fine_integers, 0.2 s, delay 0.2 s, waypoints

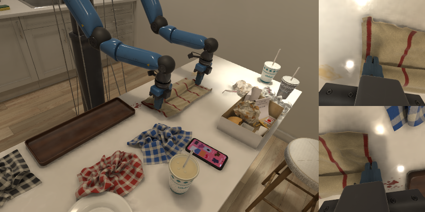R 566 -61 953, -9 0 -100, -1 -100 0, 3. L 570 273 952, -8 -1 -100, 0 -100 1, 2. Base. Camera 1043 -650 1560, -49 61 -63, 73 67 9
56636,-6113,95319,-31350,136,1335,283,56978,27295,95184,31310,-80,-1259,208,0,0,0

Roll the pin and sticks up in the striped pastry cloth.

56478,-6319,94777,-31350,140,1716,414,56917,27255,94844,31307,-69,-1714,425,-2,18,-1
